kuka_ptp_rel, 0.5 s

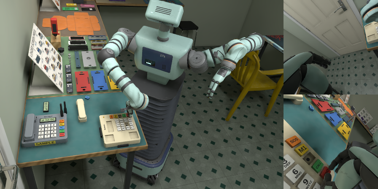R joints 107 19 -98 71 -101 126 -14, 433 -12 40, 0 0 -100, -78 -62 0, 4, tips 14 27 90, 15 49 91, 5 37 62. L joints 62 134 -31 123 144 -69 32, 378 361 313, 0 0 -100, -98 19 0, 81, tips 13 10 103, 18 -89 104, 3 -90 105. Torso joints 207. Base. Camera 1333 341 933, -75 -25 -61, -39 91 11

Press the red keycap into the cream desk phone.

R: PTP_REL {A1 -1.36, A2 -0.74, A3 -0.55, A4 -1.05, A5 -0.34, A6 -1.12, A7 0.03}
R: GRIP(0.3)
R: SET_thumb({thumb_x 0.7, thumb_y 8.2, thumb_z -2.8})
R: SET_index({index_x 1.5, index_y -6.1, index_z -3.3})
R: SET_middle({middle_x 0.0, middle_y -0.1, middle_z -2.2})
L: PTP_REL {A1 -0.51, A2 -0.44, A3 0.47, A4 -0.29, A5 -0.24, A6 -0.16, A7 0.27}
